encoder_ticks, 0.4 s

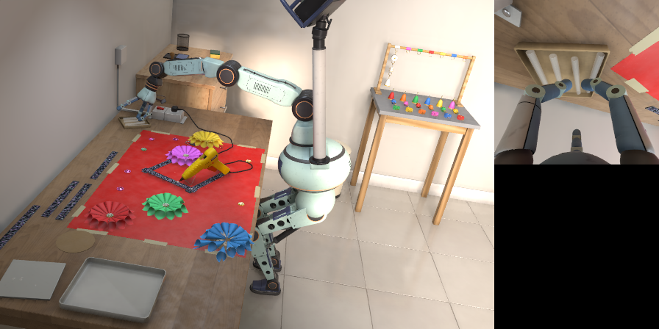R joints 9 62 32 20 59 -112, 746 -61 793, 32 21 -92, -11 98 19, 76, tips 0 -17 147, 15 8 147, -91 53 134. Torso joints 158. Base. Camera 103 2083 1722, 4 -89 -45, -99 -10 13
2156,2750,2414,2274,2724,778,76,0,-17,147,15,8,147,-91,53,134,158,0,0,2048

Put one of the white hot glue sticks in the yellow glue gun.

2161,2790,2375,2319,2724,708,77,0,-17,147,15,8,147,-91,53,134,158,0,0,2048
